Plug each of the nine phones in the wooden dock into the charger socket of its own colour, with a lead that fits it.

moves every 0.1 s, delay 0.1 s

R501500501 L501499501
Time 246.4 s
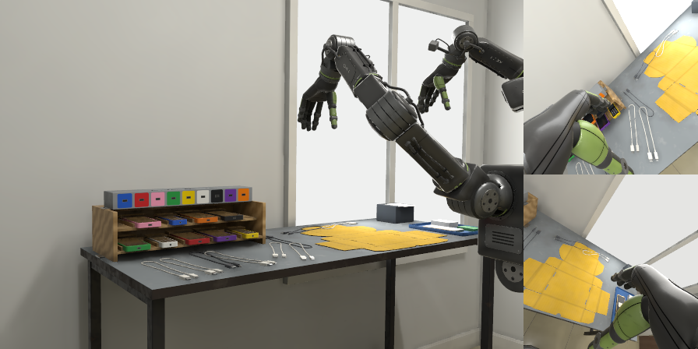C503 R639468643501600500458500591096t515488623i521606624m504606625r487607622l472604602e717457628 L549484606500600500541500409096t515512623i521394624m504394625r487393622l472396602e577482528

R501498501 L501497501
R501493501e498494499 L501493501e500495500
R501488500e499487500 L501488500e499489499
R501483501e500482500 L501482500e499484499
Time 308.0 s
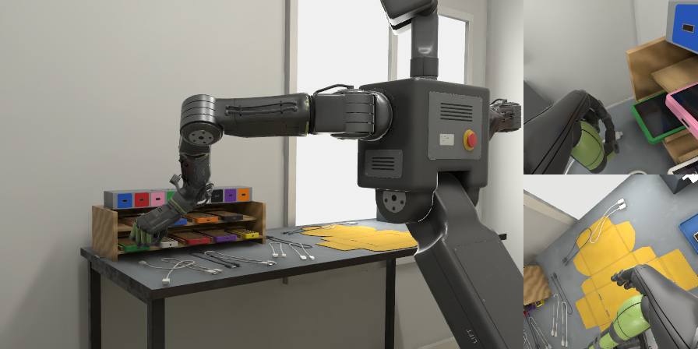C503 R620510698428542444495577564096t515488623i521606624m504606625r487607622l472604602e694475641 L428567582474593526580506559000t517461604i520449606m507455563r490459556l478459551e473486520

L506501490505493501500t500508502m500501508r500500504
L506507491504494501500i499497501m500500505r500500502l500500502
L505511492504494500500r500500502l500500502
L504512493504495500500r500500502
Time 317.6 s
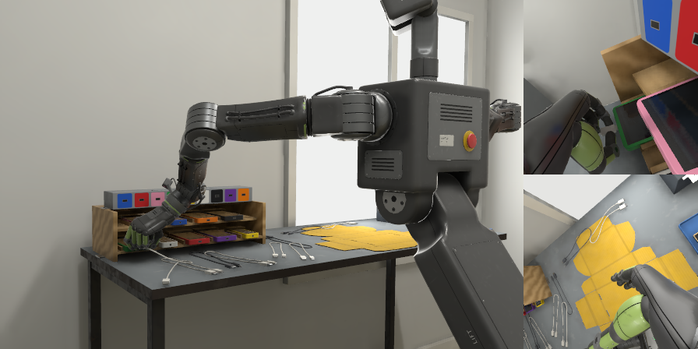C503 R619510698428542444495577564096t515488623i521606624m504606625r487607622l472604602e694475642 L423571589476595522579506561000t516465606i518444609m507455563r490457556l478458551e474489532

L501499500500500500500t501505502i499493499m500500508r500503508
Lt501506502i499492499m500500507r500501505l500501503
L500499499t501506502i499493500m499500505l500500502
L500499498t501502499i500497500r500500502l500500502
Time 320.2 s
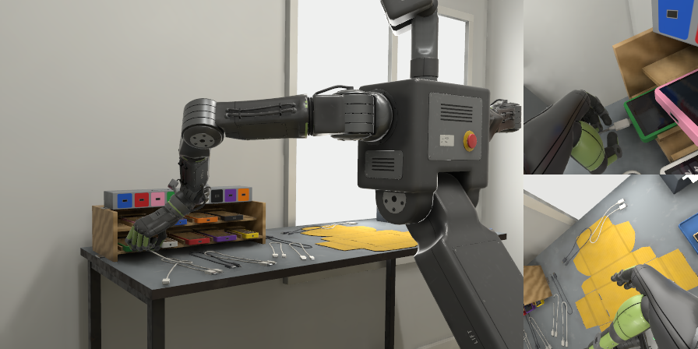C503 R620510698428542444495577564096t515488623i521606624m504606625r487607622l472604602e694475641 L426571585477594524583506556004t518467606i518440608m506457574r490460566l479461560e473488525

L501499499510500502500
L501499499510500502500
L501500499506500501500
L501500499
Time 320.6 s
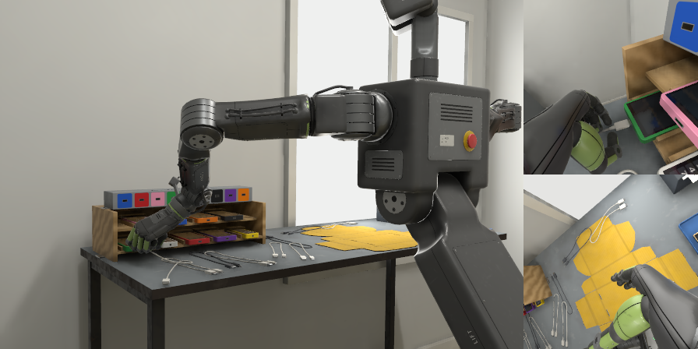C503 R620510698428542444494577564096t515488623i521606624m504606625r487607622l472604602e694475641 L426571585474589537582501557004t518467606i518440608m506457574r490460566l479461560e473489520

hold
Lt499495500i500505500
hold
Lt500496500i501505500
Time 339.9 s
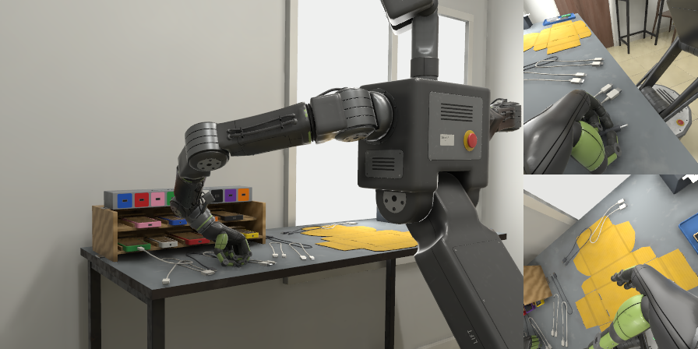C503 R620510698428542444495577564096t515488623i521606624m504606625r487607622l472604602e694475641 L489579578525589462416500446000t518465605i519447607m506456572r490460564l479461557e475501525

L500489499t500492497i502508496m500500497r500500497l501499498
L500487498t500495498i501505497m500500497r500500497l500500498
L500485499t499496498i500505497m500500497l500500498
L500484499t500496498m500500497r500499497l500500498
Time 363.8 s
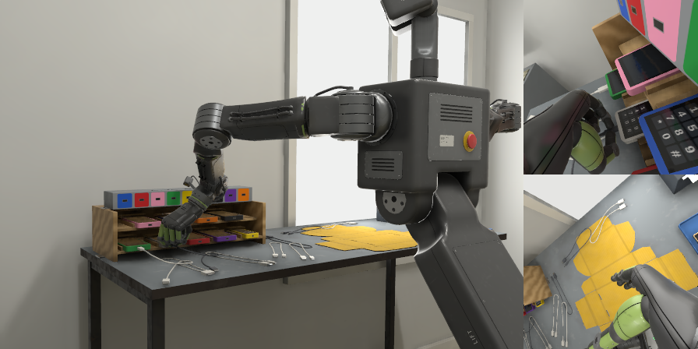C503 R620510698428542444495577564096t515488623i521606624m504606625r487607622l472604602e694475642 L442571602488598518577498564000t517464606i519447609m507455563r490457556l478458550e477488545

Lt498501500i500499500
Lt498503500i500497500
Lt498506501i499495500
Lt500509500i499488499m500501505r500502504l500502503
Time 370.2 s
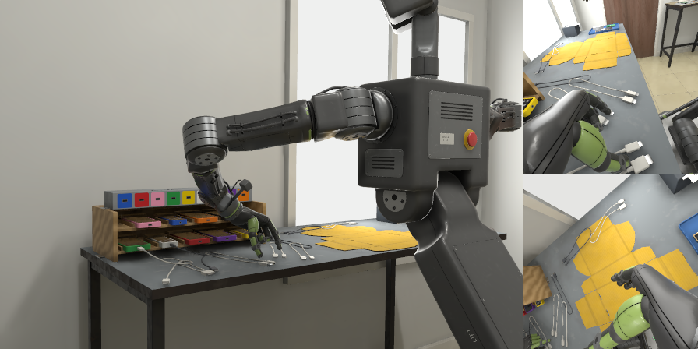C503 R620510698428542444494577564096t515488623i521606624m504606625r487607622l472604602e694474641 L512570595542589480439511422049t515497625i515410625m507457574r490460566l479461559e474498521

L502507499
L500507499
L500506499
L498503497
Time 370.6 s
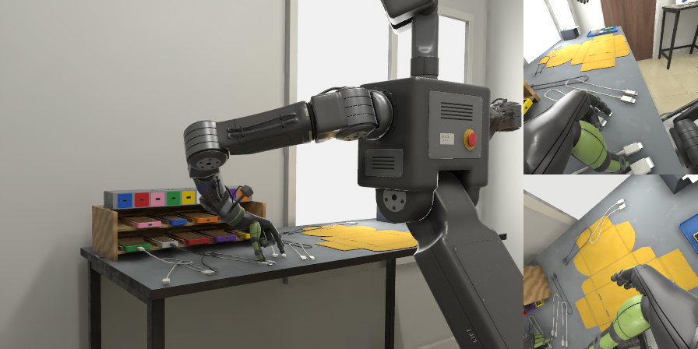C503 R620510698428542444495577564096t515488623i521606624m504606625r487607622l472604602e694474641 L512573595542588480438512422049t515497625i515410625m507457574r490460566l479461559e475500522

L496501494
L495501491
L495501488
L496500487
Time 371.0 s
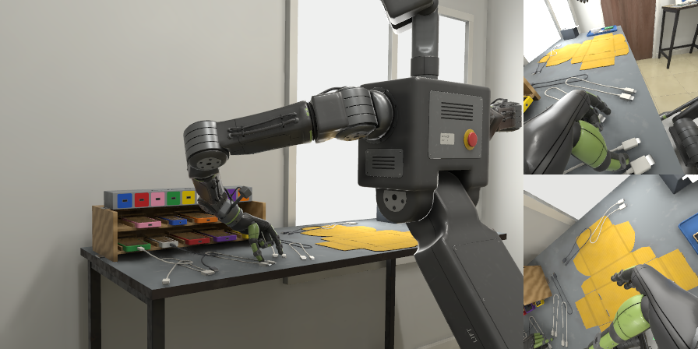C503 R620510698428542444494577564096t515488623i521606624m504606625r487607622l472604602e694474641 L511573594542589480438512422047t516495625i515410625m507457574r490460566l479461559e475500521

L498500487t499503499
L501500488t499503499
L502500489t499501499i499503496
L502496494t501494493i500512482
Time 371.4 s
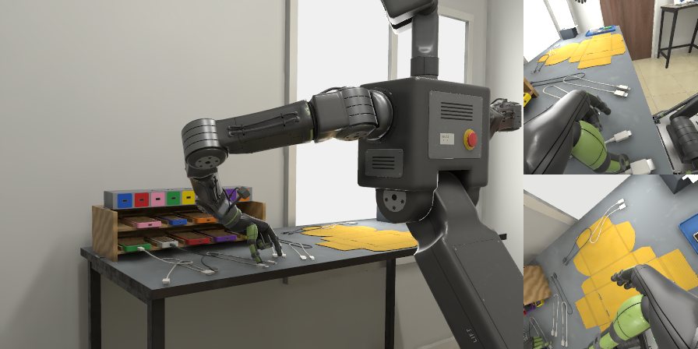C503 R620510698428542444494577564096t515488623i521606624m504606625r487607622l472604602e694474641 L510573589542589480438512422048t515496624i515410625m507457574r490460566l479461559e475499517

L501492498t501489484i501511483
L499491501499500501500t501490484i502509488
L497494502497500502500t500490489i501509497
L495501502495500504500t501490496i501511500
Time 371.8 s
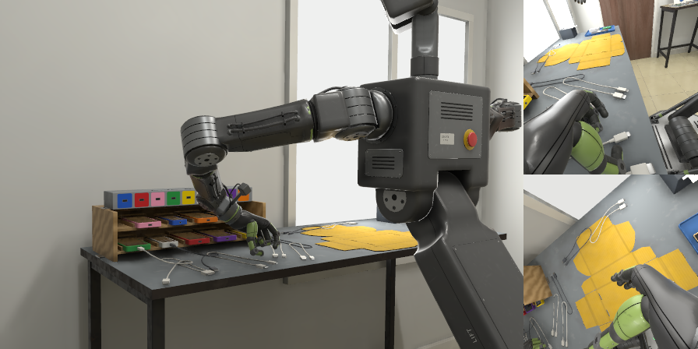C503 R620510698428542444494577564096t515488623i521606624m504606625r487607622l472604602e694474641 L510571588541589479438510422029t516485609i516424608m507457574r490460566l479461559e474498515

L493506502493500506500t501490499i500505500
L495504501495500505500t501495500
L498501500t500499499i501504498m500500499r500500499l500500499
Lt500502500i501503500m499500500r499500500l500501500
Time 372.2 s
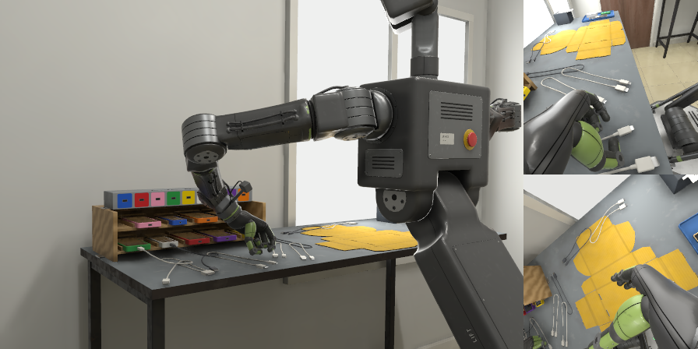C503 R620510698428542444495577564096t515488623i521606624m504606625r487607622l472604602e694474641 L508572589535589472438500422015t517475607i517432608m507457574r490460566l479461559e474496520

Lt500498500i500502500r499500500l500500501
Lt500498500i500502500r500499500l500500501
Lt501490497i502510496m500500498r500499498l500499498
Lt500497499i500503499m501500500r501500500l500500499
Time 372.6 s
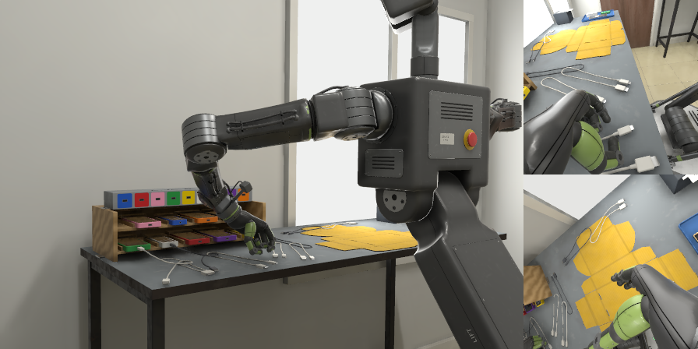C503 R620510698428542444494577564096t515488623i521606624m504606625r487607622l472604602e694474641 L508572589535589472438500422010t517472606i518437607m506457573r490459566l478461559e474496520

Lt500500501i499497501m500500501
Ll501500501
Lt500502501
hold
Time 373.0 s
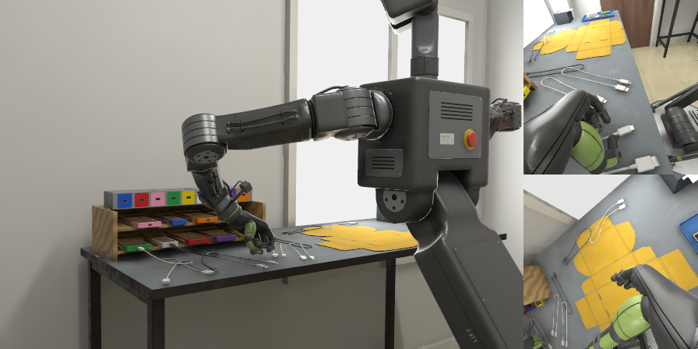C503 R620510698428542444495577564096t515488623i521606624m504606625r487607622l472604602e694474641 L508572589535589472438500422011t517472607i517435608m506457574r491460566l479461559e474496520

hold
L504502495503500504500
L509506492506500508500
L510508492507500508500
L508509493506500506500
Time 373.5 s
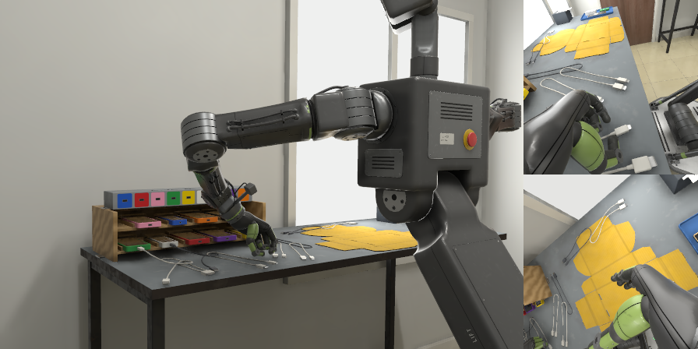C503 R620510698428542444494577564096t515488623i521606624m504606625r487607622l472604602e694474641 L510575588528593477438499422011t517472607i517434608m506457574r491460566l479461559e474495515

L504509496
L501508498501500501500
L500507499
L500505499
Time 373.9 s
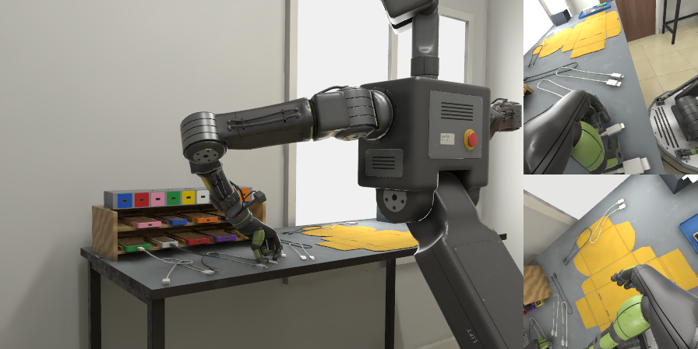C503 R620510698428542444494577564096t515488623i521606624m504606625r487607622l472604602e694474641 L511578587524595481438500422011t517472607i517434608m506457574r491460566l479461559e474496515

L500503499
hold
hold
Li500499501
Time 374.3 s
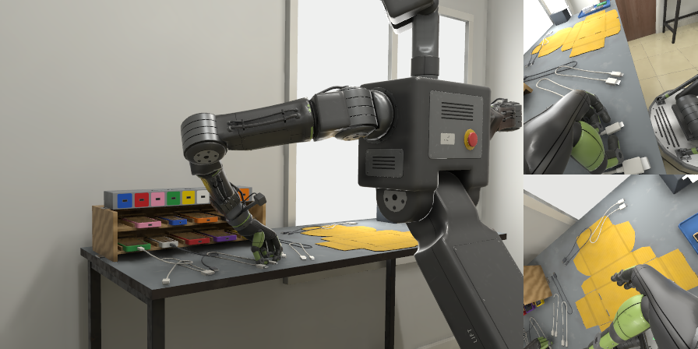C503 R620510698428542444494577564096t515488623i521606624m504606625r487607622l472604602e694474641 L511579587524595481438500421011t518472606i518434607m506457574r491460566l479461559e474497515

hold
L500502498t499501501
L500501498t499495501i500504501
hold
Li500505500
Lt500497500i501505500
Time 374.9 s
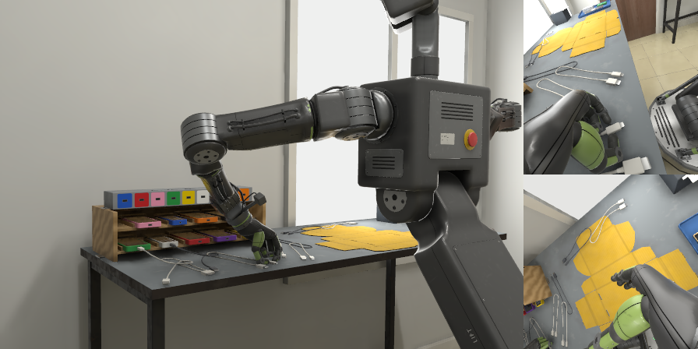C503 R620510698428542444495577564096t515488623i521606624m504606625r487607622l472604602e694474642 L511579587524595481438500421007t518469607i518437608m506457574r491460566l479461559e474497515

Li501505500
Lt500498500i501505500
Lt499497500i500505500
Lt499497500i500505500
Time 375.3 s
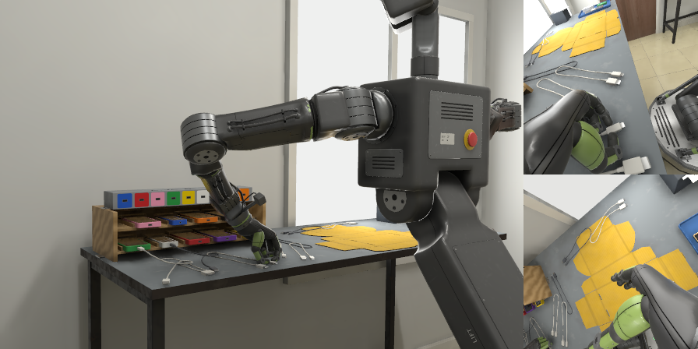C503 R620510698428542444495577564096t515488623i521606624m504606625r487607622l472604602e694474642 L511579587524595481438500421003t518467607i519442608m506457574r491460566l479461559e474497515

Lt500499499i500502499
L500502498t501495497i501505496m500500498r499500498l500500498
Lt501491495i502509494m500500497r500500497
Lt501490495m500500497l500500497
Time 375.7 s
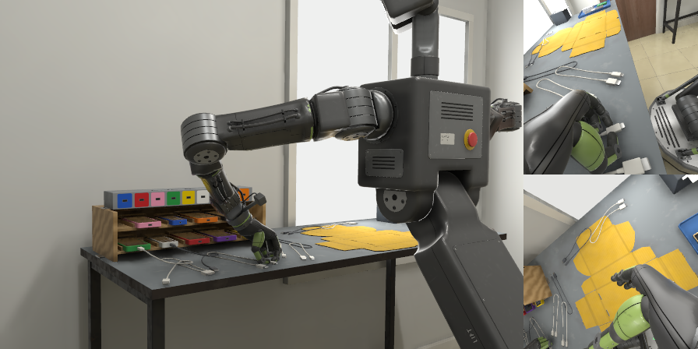C503 R620510698428542444494577564096t515488623i521606624m504606625r487607622l472604602e694474641 L511579587524595481438500421001t518466606i519443607m506457573r490460565l479461558e474497515

L500500498t501490495i502511495m500500497r500500497
L500497498m500500497r500500497l501500498
L500493498m500500497l501499498
L500489499t500493497i499507496m501500497r500500497l500499498
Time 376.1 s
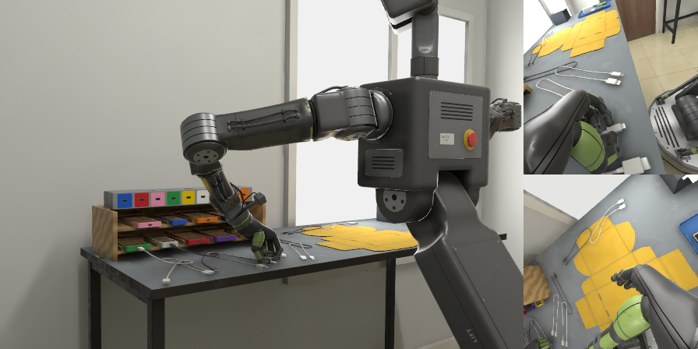C503 R620510698428542444495577564096t515488623i521606624m504606625r487607622l472604602e694474641 L511578587524595481438500422001t518466606i521444608m506457569r491460561l479460555e474496514

L500487499t500496498i499505497m501500497l500500498
L500485499i499505497m500500497r500500497l500500498
L500484499m500500497l500499498
L500489499m500499498r499499498
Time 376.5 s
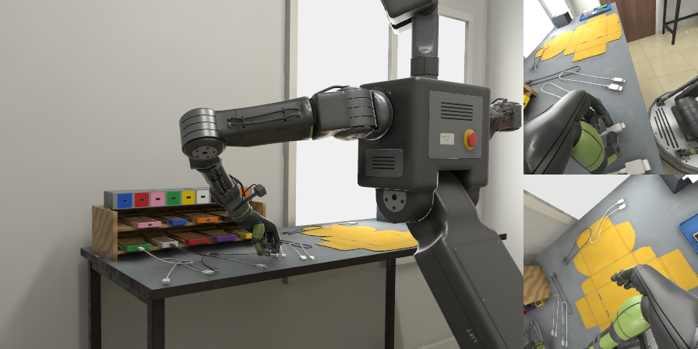C503 R620510698428542444494577564096t515488623i521606624m504606625r487607622l472604602e694474641 L511573587524595481438500421001t518466606i519443608m507457565r491460558l479460553e474494513

L500496499
Lm500499499r500499499l500499499
hold
L498499500t500495497i501506496m500499499r500498499
L490496502t500494497i501507495
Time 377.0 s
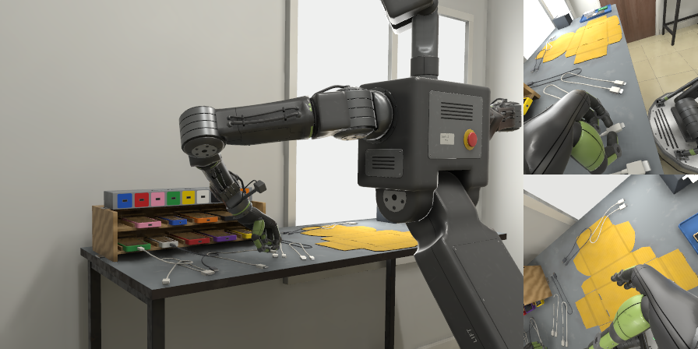C503 R620510698428542444495577564096t515488623i521606624m504606625r487607622l472604602e694474641 L511571587524595481438500422002t518466606i518443608m507455563r490459557l478458551e474493512

L481493505500502500500i502508495e499497505
L480494505500507500500e499498511
L485497504500514500500e499500519
L489498504501522500500
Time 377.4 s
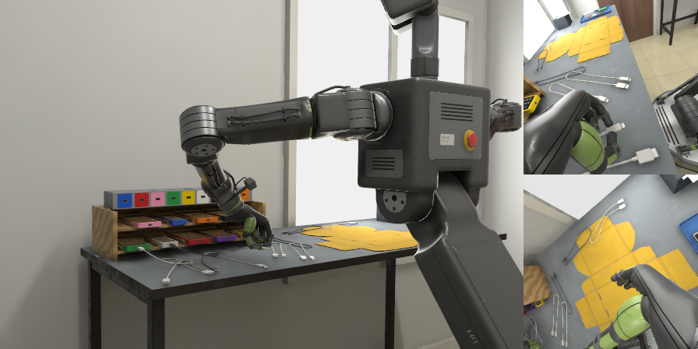C503 R620510698428542444495577564096t515488623i521606624m504606625r487607622l472604602e694475641 L504569589523595479432500426002t518466606i519443608m507455563r490457556l478458551e473492517

L492498503501527500500
L493497502501529500500
L492498502500530500500
L492498502500530500500
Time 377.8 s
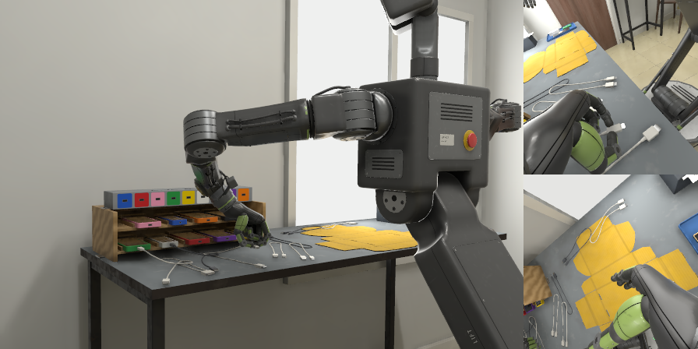C503 R620510698428542444495577564096t515488623i521606624m504606625r487607622l472604602e694475641 L501569590514595474411501455002t518466606i519443608m507455563r490457556l478458551e474494527

L493497502501530500500t501492496i501509494
L493497502501530500500t501494497i501508495
L492498502500531500500
L492498501500531500500t500493497
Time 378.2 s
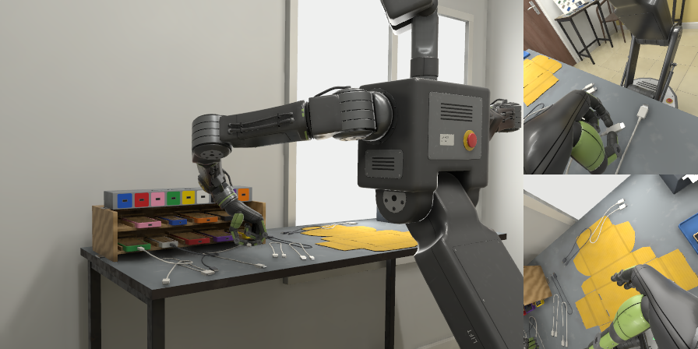C503 R620510698428542444495577564096t515488623i521606624m504606625r487607622l472604602e694475641 L496568591500596471400501505002t518466606i519443608m507455563r490457556l478458551e478495544

L492497501501530500500
L492497501501530500500
L492498501500530500500
L492498501500530500500
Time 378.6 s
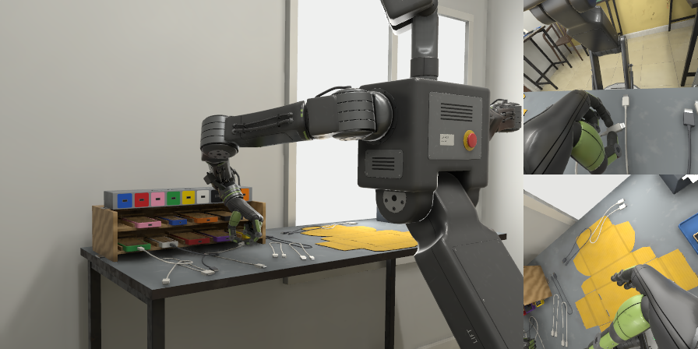C503 R620510698428542444495577564096t515488623i521606624m504606625r487607622l472604602e694475641 L493567592489596475411501545002t518466606i519443608m507455563r490457556l478458551e481494551

L492498501501530499500
L492498501501530499500
L491497501500530499500
L492497500499530499500
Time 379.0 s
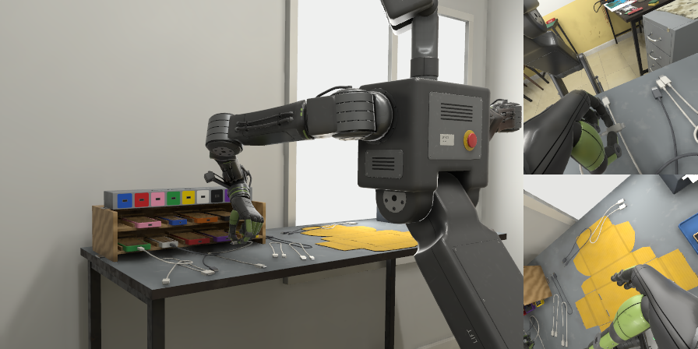C503 R620510698428542444495577564096t515488623i521606624m504606625r487607622l472604602e694475641 L489567594480597484440501580002t518466606i519443608m507455563r490457556l478458551e483493557

L492498500499530500500e503489507
L491498501500530499500e501490504
L491497501500530499500e499490499
L491498500499530499500
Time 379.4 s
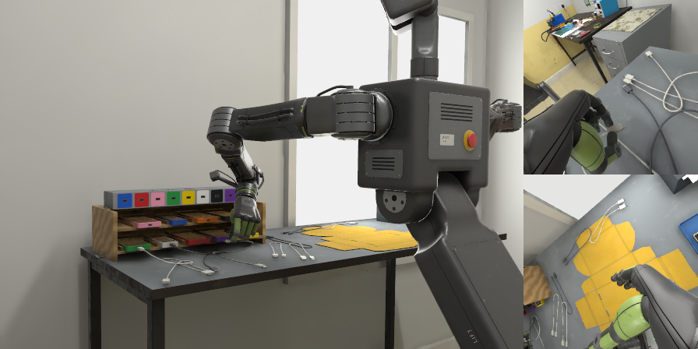C503 R620510698428542444494577564096t515488623i521606624m504606625r487607622l472604602e694475641 L484566595475597495489502599002t518466606i519443608m507455563r490457556l478458551e484488559

L490498501500530499500
L491499500500530499500
L491497500500530499500
L491497500499530499500
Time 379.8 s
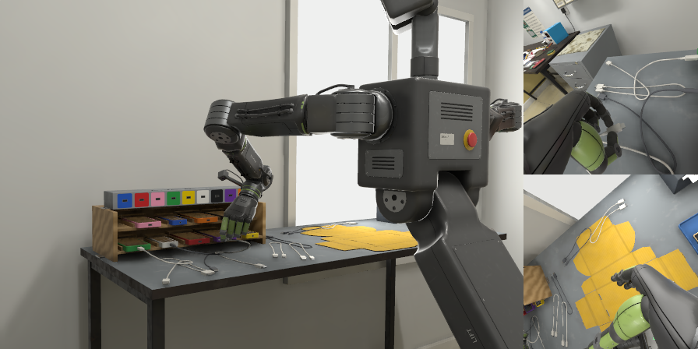C503 R620510698428542444494577564096t515488623i521606624m504606625r487607622l472604602e694475641 L480566596477597506535502594002t518466606i519443608m507455563r490457556l478458551e482483555

L490498501499529499500
L489499502500529499500
L488499504500529499500
L486502510500523500500
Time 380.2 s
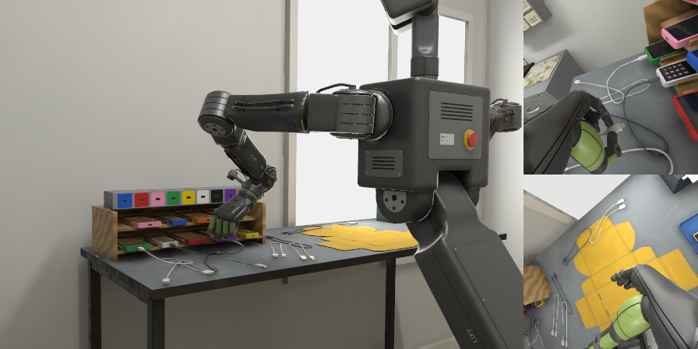C503 R620510698428542444494577564096t515488623i521606624m504606625r487607622l472604602e694475641 L477565597482597514569502573002t518466606i519443608m507455563r490457556l478458551e479480550

L483505517500514500500e498508496
L483507520500507500500t501493497e501514504
L485507519
L488506517t501494497
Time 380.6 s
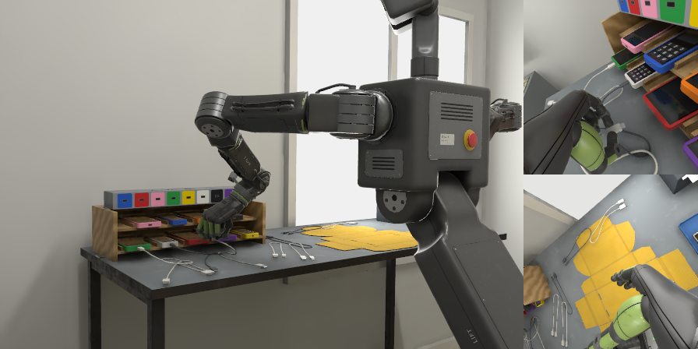C503 R620510698428542444495577564096t515488623i521606624m504606625r487607622l472604602e694475641 L470567604487598518584502553002t518466606i519443608m507455563r490457556l478458551e479482548

L491504512
L496502505
hold
L499499499
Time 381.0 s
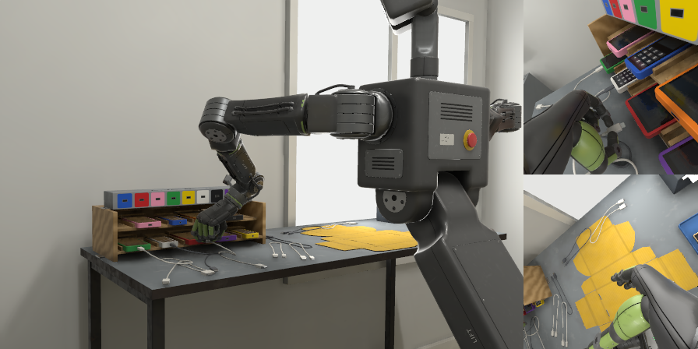C503 R620510698428542444495577564096t515488623i521606624m504606625r487607622l472604602e694475641 L466570610486597518585502553002t518466606i519443608m507455563r490457556l478458551e480484552

hold
hold
L498500502500499499500
L495501504501498499500
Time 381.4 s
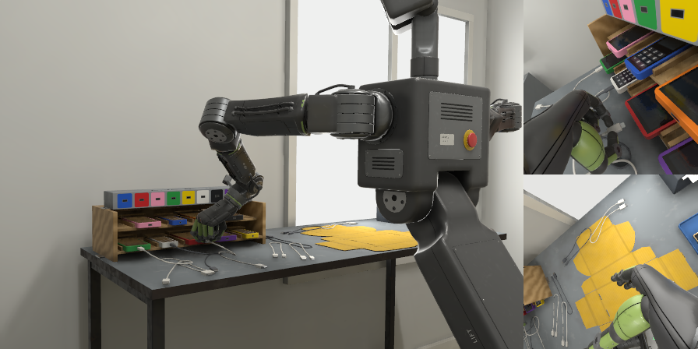C503 R620510698428542444494577564096t515488623i521606624m504606625r487607622l472604602e694475641 L466570610486597518585502553002t519466606i519443608m507455563r490457556l478458551e480484552

L494502504501499499500
L495502503501499499500
hold
hold
